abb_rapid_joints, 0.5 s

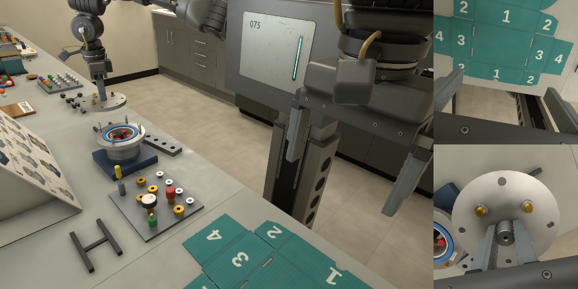R joints 125 63 -125 117 -80 12 -24, 428 -443 165, 0 1 -100, -26 -97 -1, 21. L joints -26 139 40 121 -67 37 157, 425 344 323, 0 0 -100, 0 -100 0, 110. Torso joints 753. Base. Camera 697 438 517, -56 -63 -53, -76 65 3
T_ROB_R: MoveAbsJ [124.7,62.9,-125.3,117.3,-79.7,12.0,-24.1], vmax, fine, tool0;
T_ROB_R: g_MoveTo 21.3;
T_ROB_L: MoveAbsJ [-26.1,139.2,40.3,120.6,-67.1,37.4,156.8], vmax, fine, tool0;
T_ROB_L: g_MoveTo 110.0;
Set_torso [752.5];
Set_base [0.0,0.0,0.0];

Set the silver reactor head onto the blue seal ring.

T_ROB_R: MoveAbsJ [125.6,51.3,-122.2,122.9,-75.4,16.1,-44.5], vmax, fine, tool0;
T_ROB_R: g_MoveTo 0.0;
T_ROB_L: MoveAbsJ [-26.0,138.9,40.2,120.9,-67.2,37.2,156.8], vmax, fine, tool0;
